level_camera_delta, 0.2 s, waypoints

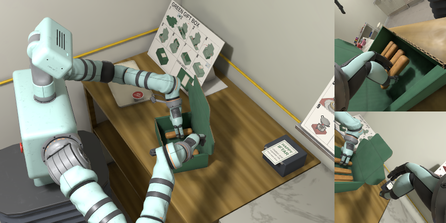R 77 1136 1015, 26 91 33, 54 -42 72, 40, tips 12 13 105, 18 65 105, 4 66 105. L 24 1329 1279, 13 99 4, -24 0 97, 21, tips 12 -22 104, 18 -56 106, 4 -56 105. Base. Camera 1372, -1 69 73, 100 2 0

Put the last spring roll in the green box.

R500500500500500500499t500500500i500500500m500500500 L499516500500500499485t501493498i500505499m500502499 B500500500
